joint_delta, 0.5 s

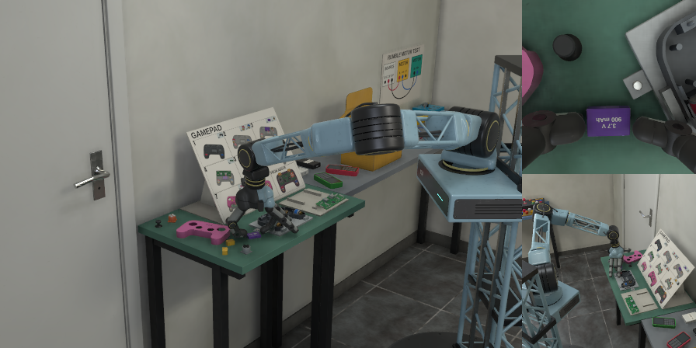R joints -50 76 -71 109 77 59 110, 689 -27 810, 2 -17 -99, -95 -30 3, 41, tips 0 -33 158, 30 124 157, 0 31 160, -30 125 157. Torso joints 504. Camera 719 1862 1683, -3 -94 -34, -100 3 1

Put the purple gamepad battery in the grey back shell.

R501501502500501498500493t500503499i500497503m500496499r500498502
